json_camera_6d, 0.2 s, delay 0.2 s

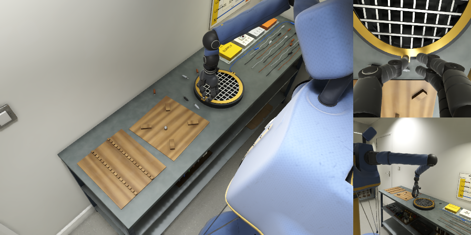R 169 -126 1563, 0 62 79, 74 53 -41, 15, tips 0 -19 177, 15 18 178, -15 18 178. Camera 1233, 0 -62 -79
{"arm": {"position": [0.169, -0.126, 1.563], "rotation": [0.669, -0.584, 0.460, 0.743, 0.526, -0.414], "gripper": 0.015, "thumb": [0.000, -0.019, 0.177], "index": [0.015, 0.018, 0.178], "middle": [-0.015, 0.018, 0.178]}}

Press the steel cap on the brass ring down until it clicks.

{"arm": {"position": [0.171, -0.115, 1.574], "rotation": [0.668, -0.584, 0.460, 0.744, 0.524, -0.415], "gripper": 0.015, "thumb": [0.000, -0.019, 0.177], "index": [0.015, 0.019, 0.178], "middle": [-0.015, 0.018, 0.178]}}
